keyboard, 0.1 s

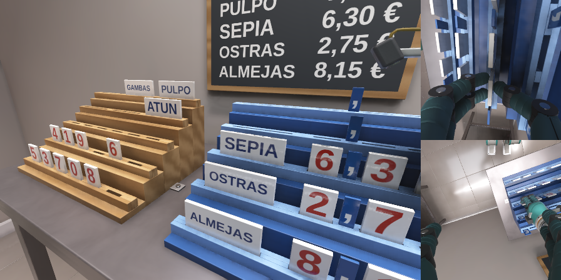R 308 -195 43, 0 100 0, -71 0 71, 126, tips 0 -75 146, 12 74 147, -12 74 147. L 240 97 187, -5 99 -9, 49 10 87, 4, tips 0 11 144, 12 -10 147, -12 -10 146. Base. Head 45 19. Camera 222, 0 32 95, 100 0 0

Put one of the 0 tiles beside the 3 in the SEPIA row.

L> z5
